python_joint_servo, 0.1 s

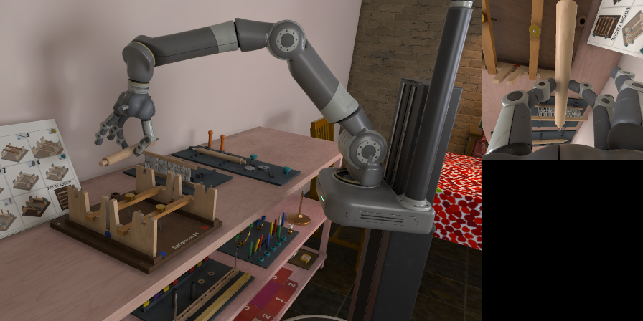R joints -5 38 0 69 -28 79 1, 750 38 202, 13 -7 -99, 95 -27 15, 19, tips 0 -23 175, 30 95 176, 0 19 177, -30 97 176. Torso joints 720. Base. Camera 374 1137 543, 4 -95 -30, -99 -7 9
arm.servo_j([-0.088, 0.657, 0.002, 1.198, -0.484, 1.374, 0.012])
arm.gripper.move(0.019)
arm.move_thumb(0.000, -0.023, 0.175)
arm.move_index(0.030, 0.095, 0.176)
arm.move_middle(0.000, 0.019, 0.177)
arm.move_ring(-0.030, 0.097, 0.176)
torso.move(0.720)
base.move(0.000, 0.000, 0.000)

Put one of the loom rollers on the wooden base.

arm.servo_j([-0.166, 0.716, -0.020, 1.130, -0.479, 1.370, 0.182])
arm.gripper.move(0.004)
arm.move_thumb(0.000, 0.005, 0.162)
arm.move_middle(0.000, -0.020, 0.155)
arm.move_ring(-0.030, 0.098, 0.176)
